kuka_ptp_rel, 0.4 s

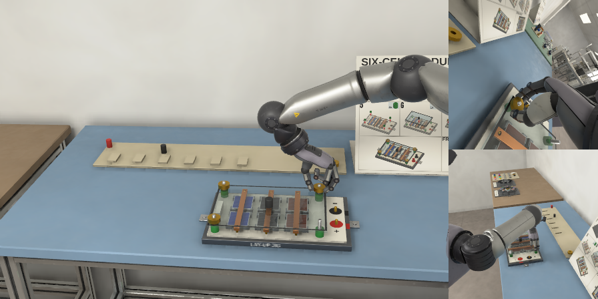R joints 98 15 55 59 116 106 0, 507 -137 55, -3 -2 -100, -81 -59 3, 19, tips 11 21 104, 20 53 105, 6 53 105, -8 35 47. Torso joints 794. Base. Camera -166 706 694, 68 -57 -45, -66 -75 -5

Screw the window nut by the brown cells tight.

PTP_REL {A1 -1.97, A2 10.39, A3 4.68, A4 -0.22, A5 17.81, A6 -10.41, A7 38.07}
GRIP(4.5)
